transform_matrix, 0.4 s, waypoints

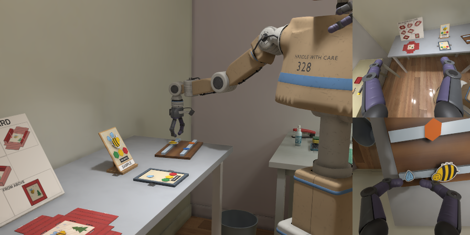R 163 -760 41, 0 0 -100, 83 55 0, 32, tips 0 -25 130, 0 24 131. L 347 235 537, 67 -58 -46, -71 -67 -21, 126, tips 0 75 146, 0 -74 147. Base. Camera 1108 801 484, -51 -84 -19, -86 52 0
right matrix: -0.551 0.835 0.000 0.163 0.835 0.551 -0.003 -0.760 -0.003 -0.001 -1.000 0.041; gripper: 0.032; thumb: 0.000 -0.025 0.130; index: 0.000 0.024 0.131
left matrix: 0.186 -0.715 0.674 0.347 -0.475 -0.666 -0.575 0.235 0.860 -0.213 -0.463 0.537; gripper: 0.126; thumb: 0.000 0.075 0.146; index: 0.000 -0.074 0.147
base: 0.000 0.000 0.000

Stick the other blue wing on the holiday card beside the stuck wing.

right matrix: -0.551 0.834 -0.001 0.164 0.834 0.551 -0.006 -0.759 -0.004 -0.004 -1.000 0.040; gripper: 0.033; thumb: 0.000 -0.026 0.130
left matrix: 0.185 -0.714 0.675 0.347 -0.474 -0.667 -0.575 0.235 0.861 -0.213 -0.462 0.537
